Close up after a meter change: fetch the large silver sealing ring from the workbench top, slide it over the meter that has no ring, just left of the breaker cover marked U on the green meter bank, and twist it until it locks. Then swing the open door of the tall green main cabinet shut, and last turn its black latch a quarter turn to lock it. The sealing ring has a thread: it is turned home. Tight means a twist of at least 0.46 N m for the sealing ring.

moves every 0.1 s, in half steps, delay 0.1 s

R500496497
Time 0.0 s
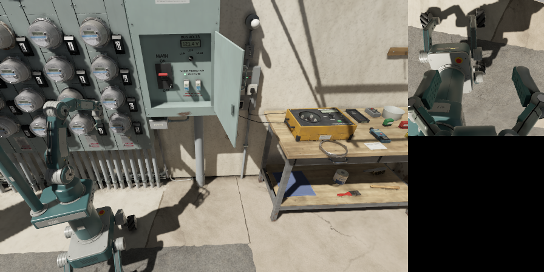C535 R304728599500600500596500528070

B499498499
B497494496
B493489491
B489483487
B485477482
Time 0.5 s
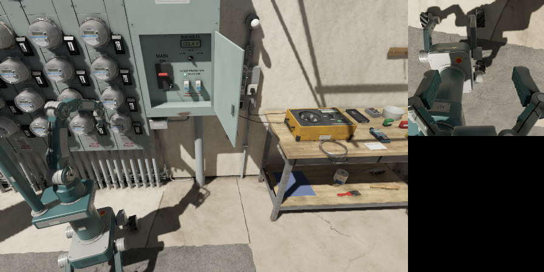C535 R311728597500600500597500526070

B482471478
B479466474
R504498499 B476462471
B472459468
B470455464
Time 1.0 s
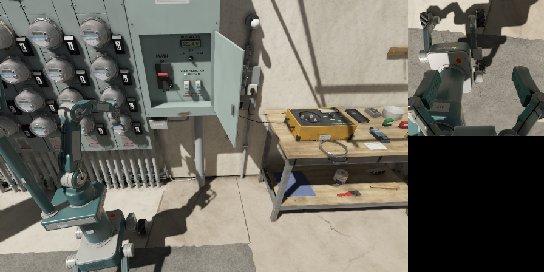C535 R345728588500600500599500516070

B467451461
B465448459
B463445457
B462443454
B461441453
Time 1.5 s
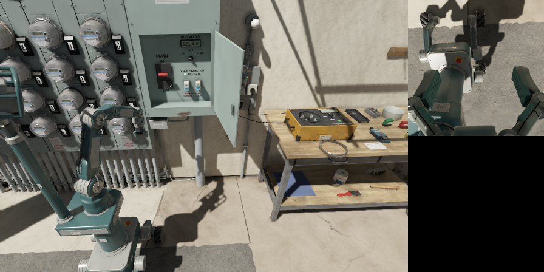C535 R395728566500600500600500500070

B460440452
B459439452
B458439452
B459440452
B460441452
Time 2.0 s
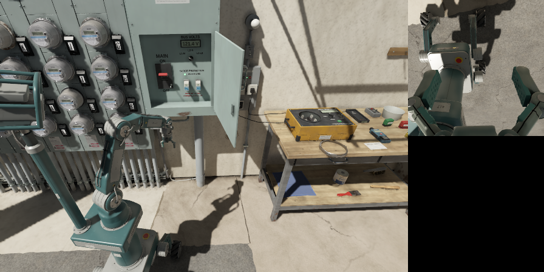C535 R448728532500600500598500482070

B461442453
B462443455
B464446457
B466449460
B468452462
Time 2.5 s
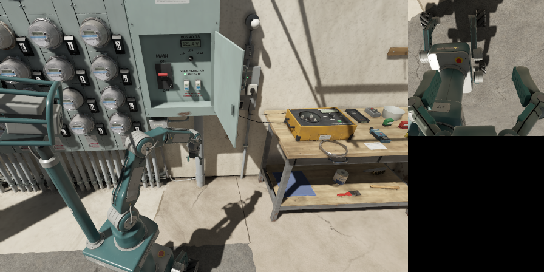C535 R491728493500600500594500466070

B471455465
B474460468
B477464472
B480469476
B483474479
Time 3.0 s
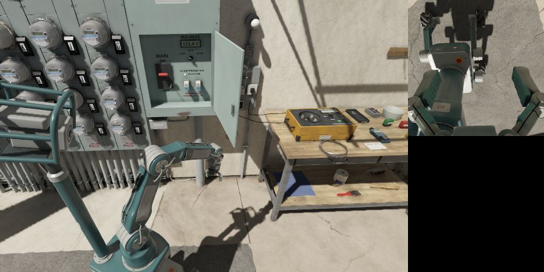C535 R516728463500600500590500456070

B486479483
B490484488
B494490493
hold
B501498499
